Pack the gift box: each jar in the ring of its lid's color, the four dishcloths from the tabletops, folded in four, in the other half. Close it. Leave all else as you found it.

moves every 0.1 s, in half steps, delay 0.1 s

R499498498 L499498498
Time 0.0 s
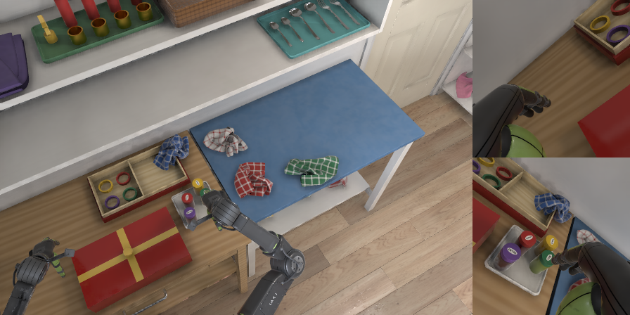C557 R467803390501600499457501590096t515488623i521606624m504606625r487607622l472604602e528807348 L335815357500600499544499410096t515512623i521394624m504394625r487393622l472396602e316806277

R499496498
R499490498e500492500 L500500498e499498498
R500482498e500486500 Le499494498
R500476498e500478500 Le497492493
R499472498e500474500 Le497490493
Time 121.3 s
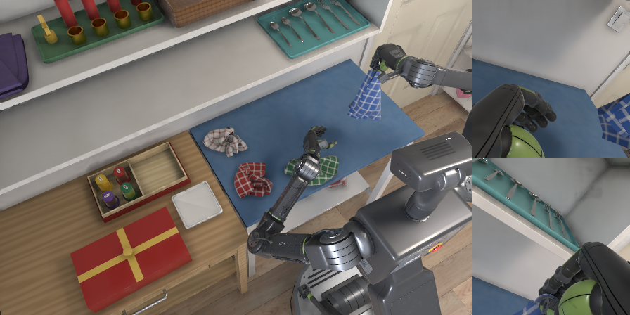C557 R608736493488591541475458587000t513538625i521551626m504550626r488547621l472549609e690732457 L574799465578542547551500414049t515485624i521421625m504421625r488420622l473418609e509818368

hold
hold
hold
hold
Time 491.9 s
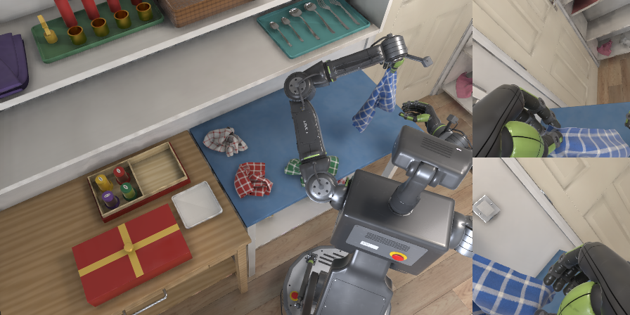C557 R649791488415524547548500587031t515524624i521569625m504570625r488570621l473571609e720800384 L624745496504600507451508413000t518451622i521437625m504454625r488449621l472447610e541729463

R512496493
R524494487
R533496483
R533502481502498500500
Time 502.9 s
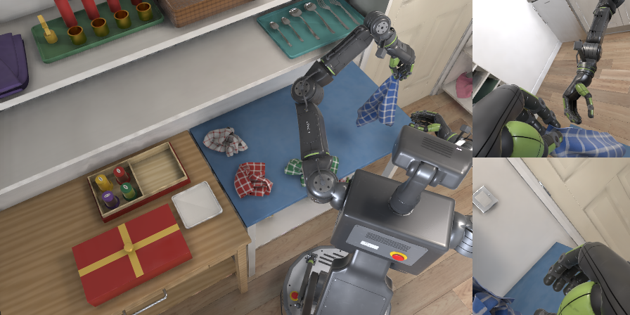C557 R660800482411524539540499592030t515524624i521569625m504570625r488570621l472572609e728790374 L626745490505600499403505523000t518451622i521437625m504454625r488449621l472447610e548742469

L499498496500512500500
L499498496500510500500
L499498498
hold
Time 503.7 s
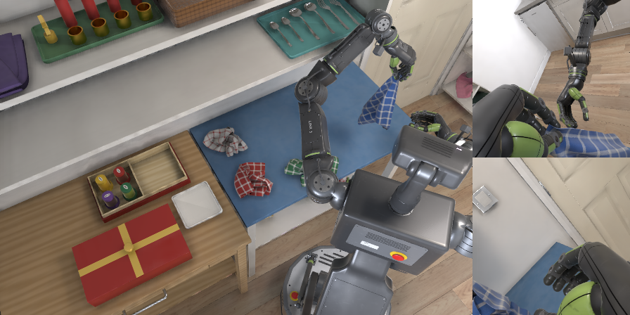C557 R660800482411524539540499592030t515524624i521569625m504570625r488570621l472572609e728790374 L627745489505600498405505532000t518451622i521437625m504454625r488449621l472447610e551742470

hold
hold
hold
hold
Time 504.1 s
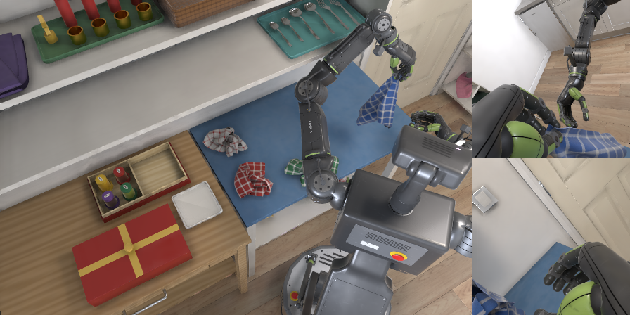C557 R660800482411524539540499592030t515524624i521569625m504570625r488570621l472572609e728790374 L627745489505600499405505532000t518451622i521437625m504454625r488449621l472447610e552742470

hold
hold
hold
hold
hold
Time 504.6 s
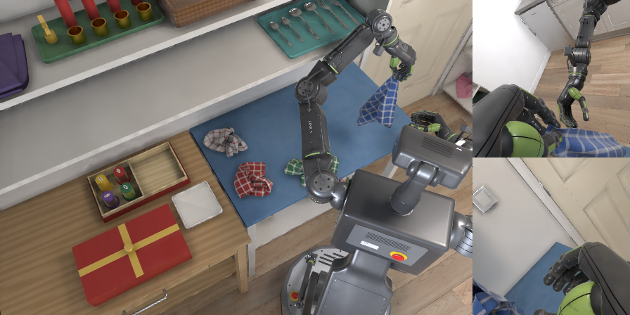C557 R660800482411524539540499592030t515524624i521569625m504570625r488570621l472572609e728790374 L627745489505600499405505532000t518451622i521437625m504454625r488449621l472447610e552742470

hold
hold
hold
hold
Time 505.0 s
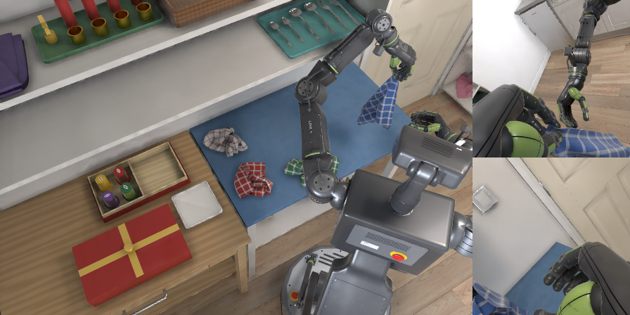C557 R660800482411524539540499592030t515524624i521569625m504570625r488570621l472572609e728790374 L627745489505600499405505532000t518451622i521437625m504454625r488449621l472447610e552742470

hold
hold
hold
hold
hold
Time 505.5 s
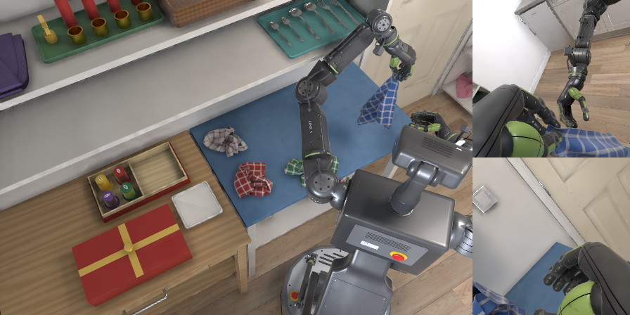C557 R660800482411524539540499592030t515524624i521569625m504570625r488570621l472572609e728790374 L627745489505600499405505532000t518451622i521437625m504454625r488449621l472447610e552742470

hold
hold
hold
hold
hold
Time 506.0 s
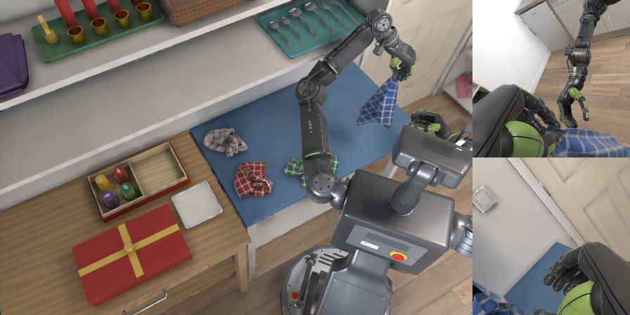C557 R660800482411524539540499592030t515524624i521569625m504570625r488570621l472572609e728790374 L627745489505600499405505532000t518451622i521437625m504454625r488449621l472447610e552742470

hold
hold
hold
hold
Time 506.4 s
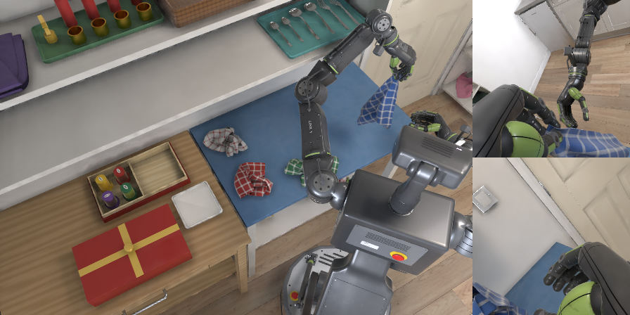C557 R660800482411524539540499592030t515524624i521569625m504570625r488570621l472572609e728790374 L627745489505600499405505532000t518451622i521437625m504454625r488449621l472447610e552742470

hold
hold
hold
hold
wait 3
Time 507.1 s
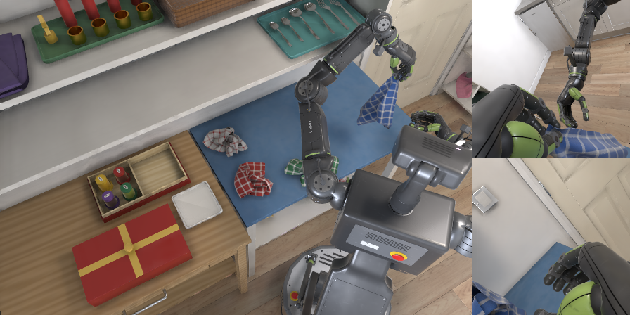C557 R660800482411524539540499592030t515524624i521569625m504570625r488570621l472572609e728790374 L627745489505600499405505532000t518451622i521437625m504454625r488449621l472447610e552742470

hold
hold
hold
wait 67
R485496494500490502500t500504500i500497501m500496500r500496500l500496500
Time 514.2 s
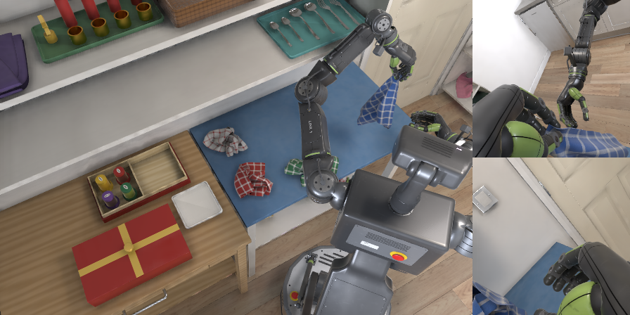C557 R660800482411524539540499592030t515524624i521569625m504570625r488570621l472572609e728790374 L627745489505600499405505532000t518451622i521437625m504454625r488449621l472447610e552742470

R472494489499482504500
R474490490501480502500t500501500i500501500m500499500
R476492490501480502500t500506499i500498499m500498499
R478490489500480502500t500501500i500498500m500499500
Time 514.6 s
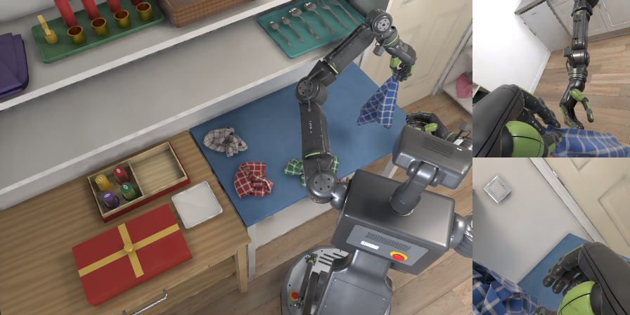C557 R655800481407522529530500595024t515528624i521567626m504566625r488566621l472568609e729775379 L627745489505600499405505532000t518451622i521437625m504454625r488449621l472447610e551742470

R471494485500476502500
R469492485500472502500
R466492486499472504500
R468492486501476504500
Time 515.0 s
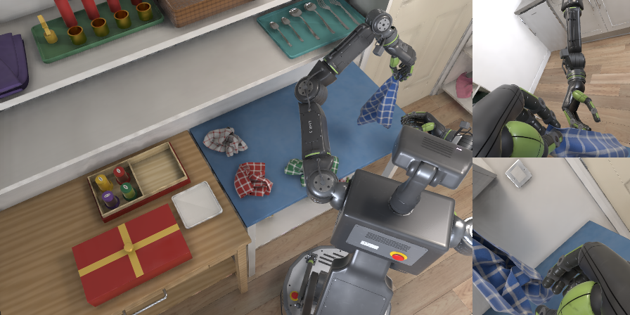C557 R650798478403520513513500599022t515529624i521565626m504566625r488566621l472568609e725758388 L627745489505600499405505532000t518451622i521437625m504454625r488449621l472447610e551742470

R474494490501480502500
R483494492500486500500
hold
hold
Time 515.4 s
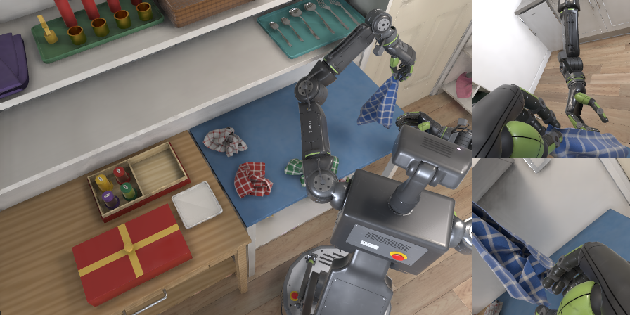C557 R645796475402518498498500600022t515529624i521565626m504566625r488566621l472568609e721753393 L627745489505600499405505532000t518451622i521437625m504454625r488449621l472447610e551742470

R499498498
hold
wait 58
R497498493501512502500t500493500i500506500m500506500r500506500l500506500
R494500490501524502500
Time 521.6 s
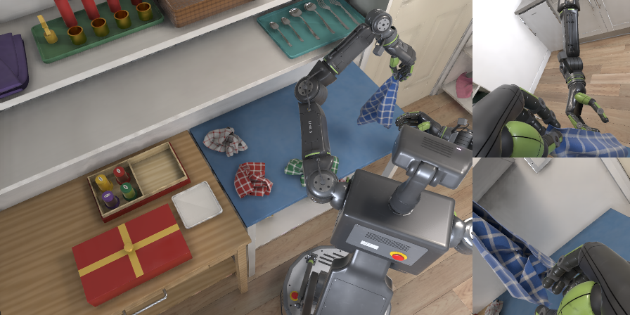C557 R645796475402518498498500600022t515529624i521565626m504566625r488566621l472568609e721753394 L627745489505600499405505532000t518451622i521437625m504454625r488449621l472447610e551742470

R496502489500528502500
R496500491501524502500t500498500
R494500490500520500500
R478500487500510500500
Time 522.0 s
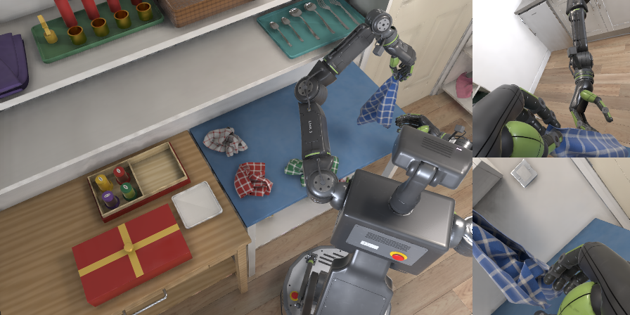C557 R644797474402516515516499599034t515522624i521571626m504571625r488572622l472574609e727767385 L627745489505600499405505532000t518451622i521437625m504454625r488449621l472447610e551742469

R478496489502506500500
R501496496502512500500e471634465
R515500499500516500500
R509500498500514502500
